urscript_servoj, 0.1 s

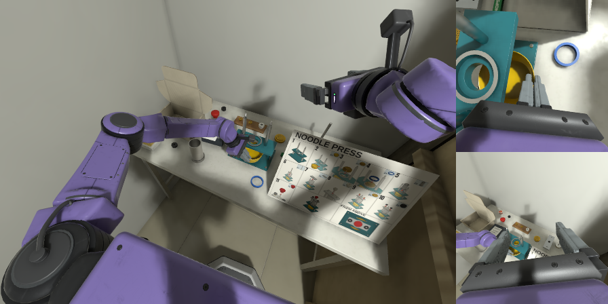R joints 167 35 43 123 69 38 55, 530 -71 486, 85 32 -43, 44 -87 22, 94. L joints 87 34 66 77 107 48 -86, 589 94 52, 11 -50 -86, -97 13 -20, 5. Torso joints 745. Base. Camera 121 25 693, 58 20 -79, 33 -94 0
servoj([2.9207, 0.6035, 0.7483, 2.1522, 1.1965, 0.6593, 0.9526]) # right
rq_move(0) # right
servoj([1.5120, 0.5899, 1.1586, 1.3450, 1.8658, 0.8380, -1.5077]) # left
rq_move(240) # left
set_torso([0.745])
set_base([0.000, 0.000, 0.0000])

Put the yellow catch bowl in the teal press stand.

servoj([1.4921, 0.5558, 1.1756, 1.2743, 1.8825, 0.8591, -1.5511]) # left
rq_move(255) # left
